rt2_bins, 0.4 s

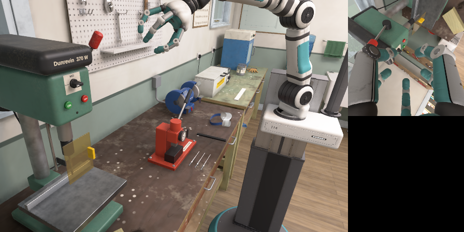R 594 -460 1553, 61 -45 -65, 61 79 3, 67, tips 0 -42 147, 40 -13 147, 25 34 146, -24 34 147, -40 -13 147. Camera 1232 -72 1650, -82 -38 -43, -44 90 5

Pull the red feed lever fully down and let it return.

1 128 128 128 128 128 128 146 128 128 128 128 128 128 128 128 128 128 128 128 128 128 128
